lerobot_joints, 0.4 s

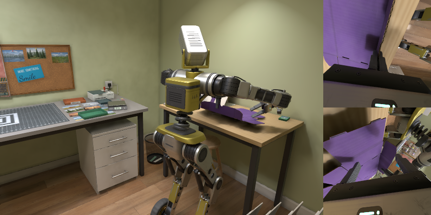R joints 72 40 -80 57 133 -106 118, 438 -204 102, -57 64 -52, -75 -15 65, 100. L joints 84 22 -87 104 86 -92 -16, 387 33 104, -2 0 -100, -99 14 2, 2. Torso joints 357. Base. Camera -928 -711 531, 67 68 -29, 71 -70 1
{"right_j1.pos": 71.8, "right_j2.pos": 40.0, "right_j3.pos": -79.9, "right_j4.pos": 57.0, "right_j5.pos": 132.9, "right_j6.pos": -106.3, "right_j7.pos": 117.5, "right_grip.pos": 91, "left_j1.pos": 84.1, "left_j2.pos": 22.0, "left_j3.pos": -86.9, "left_j4.pos": 104.3, "left_j5.pos": 86.0, "left_j6.pos": -92.3, "left_j7.pos": -15.8, "left_grip.pos": 2, "t1.pos": 357.5, "forward.pos": 0.0, "left.pos": 0.0, "turn_left.pos": 0.0}

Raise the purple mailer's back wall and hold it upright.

{"right_j1.pos": 64.7, "right_j2.pos": 39.9, "right_j3.pos": -76.8, "right_j4.pos": 45.7, "right_j5.pos": 146.5, "right_j6.pos": -106.3, "right_j7.pos": 130.8, "right_grip.pos": 91, "left_j1.pos": 89.2, "left_j2.pos": 21.6, "left_j3.pos": -81.8, "left_j4.pos": 104.7, "left_j5.pos": 105.0, "left_j6.pos": -101.1, "left_j7.pos": -12.5, "left_grip.pos": 0, "t1.pos": 357.0, "forward.pos": 0.0, "left.pos": 0.0, "turn_left.pos": 0.0}
